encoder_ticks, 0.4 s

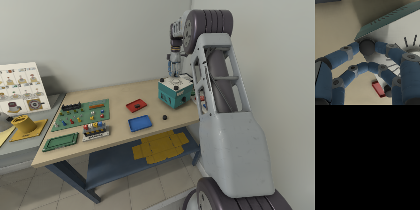R joints 15 48 54 0 78 169, 1001 -191 169, 0 0 -100, -100 7 0, 21, tips 18 -19 146, 18 18 146, -18 6 142, -18 -5 142. Torso joints 319. Base. Head -19 39. Camera 321 162 503, 74 -26 -63, -33 -94 0
2223,2591,2660,2047,2940,3967,21,18,-19,146,18,18,146,-18,6,142,-18,-5,142,319,0,0,2048,1830,2489

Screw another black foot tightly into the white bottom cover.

2225,2579,2681,2047,2929,3782,23,19,-20,146,18,20,146,-18,7,142,-18,-6,142,319,0,0,2048,1830,2489
